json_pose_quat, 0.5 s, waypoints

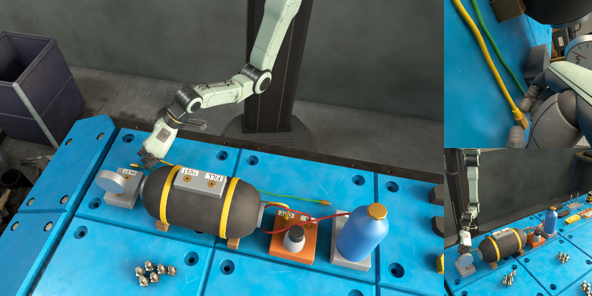R 486 -503 802, -18 -53 -83, 93 -36 4, 12, tips 22 35 128, 23 78 130, 8 52 90, -14 49 80. Base. Camera 1201 -238 1790, -60 -1 -80, 2 100 -3
{"arm": {"position": [0.486, -0.503, 0.802], "rotation": [0.179, 0.793, 0.535, -0.231], "gripper": 0.012, "thumb": [0.022, 0.035, 0.128], "index": [0.023, 0.078, 0.130], "middle": [0.008, 0.052, 0.090], "ring": [-0.014, 0.049, 0.080]}, "base": [0.000, 0.000, 0.000]}

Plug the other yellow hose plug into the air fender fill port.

{"arm": {"position": [0.486, -0.503, 0.800], "rotation": [0.178, 0.793, 0.535, -0.232], "gripper": 0.004, "thumb": [0.023, 0.039, 0.128], "index": [0.024, 0.071, 0.131], "middle": [0.008, 0.053, 0.090]}}
